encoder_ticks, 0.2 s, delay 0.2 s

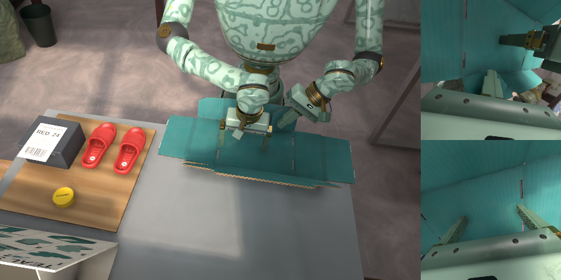R joints 62 11 -69 77 90 -114 98, 497 -38 815, 0 0 -100, -2 -100 0, 110. L joints 24 18 -28 112 84 -110 73, 424 67 846, 11 -54 -84, -9 -84 53, 0. Torso joints 319. Base. Camera 1115 -77 1557, -64 -6 -77, -14 99 4
2753,2168,1263,2922,3076,751,3158,110,2319,2257,1732,3323,2999,795,2882,0,319,0,0,2048

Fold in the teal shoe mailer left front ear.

2743,2167,1262,2912,3060,767,3139,110,2299,2328,1801,3340,3080,821,2817,0,318,0,0,2048
